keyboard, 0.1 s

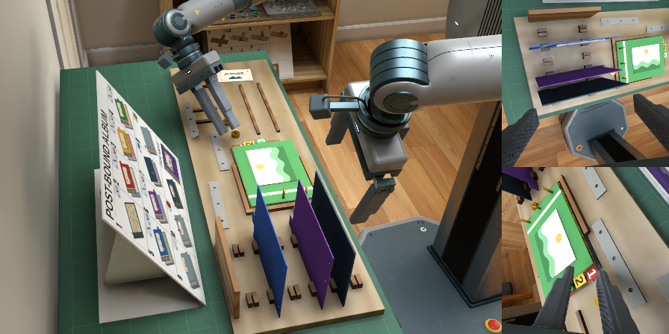R -30 852 1107, 51 71 -48, -65 69 33, 31. L 166 621 686, -8 93 35, -22 -36 91, 128. Base. Camera 924, 2 66 75, 100 -3 0

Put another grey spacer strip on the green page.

R> a3 f2 s1 i2 q5 j5
